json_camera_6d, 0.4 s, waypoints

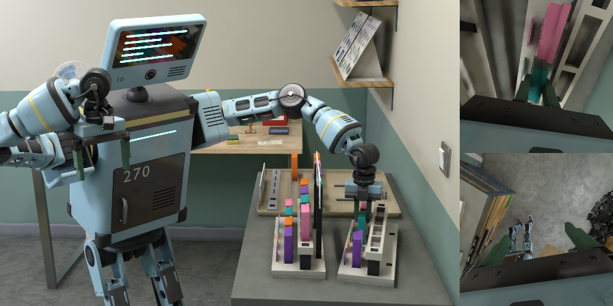R -304 40 1387, 2 96 28, -77 20 -61, 110. L 423 208 1833, 4 96 29, 96 5 -29, 23. Base. Camera 833, -3 -96 -28
{"right": {"position": [-0.304, 0.040, 1.387], "rotation": [0.640, 0.202, -0.742, -0.768, 0.197, -0.609], "gripper": 0.110}, "left": {"position": [0.423, 0.208, 1.833], "rotation": [0.293, -0.286, 0.912, 0.956, 0.051, -0.290], "gripper": 0.023}, "base": [0.000, 0.000, 0.000]}

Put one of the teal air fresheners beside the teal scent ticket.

{"right": {"position": [-0.304, 0.040, 1.387], "rotation": [0.640, 0.203, -0.742, -0.768, 0.197, -0.609], "gripper": 0.110}, "left": {"position": [0.423, 0.209, 1.833], "rotation": [0.293, -0.286, 0.912, 0.956, 0.051, -0.290], "gripper": 0.039}, "base": [0.000, 0.000, 0.000]}
